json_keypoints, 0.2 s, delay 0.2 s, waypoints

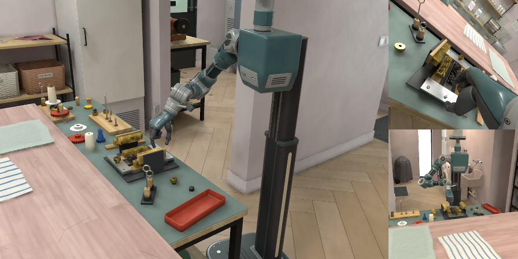R 439 -89 67, 2 1 -100, 98 21 2, 28, tips 15 17 124, 15 76 125, 6 44 74, -10 40 66, -21 39 60. Camera 838 1241 728, -35 -85 -40, -93 37 2
{"arm": {"points": [436.9, -89.8, 186.8, 415.8, -94.0, 66.3, 462.4, -83.9, 67.2], "thumb": [14.8, 17.3, 124.2], "index": [15.3, 76.4, 125.2], "middle": [6.3, 43.5, 74.2], "ring": [-9.8, 40.4, 66.1], "little": [-21.4, 39.0, 59.6]}}

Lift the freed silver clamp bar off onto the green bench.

{"arm": {"points": [435.9, -89.6, 172.8, 414.9, -94.0, 52.4, 461.3, -83.8, 53.3], "thumb": [14.9, 17.0, 124.2], "index": [15.3, 76.8, 125.1], "middle": [6.3, 43.6, 74.3], "ring": [-9.8, 40.5, 65.6], "little": [-20.9, 38.9, 58.9]}}
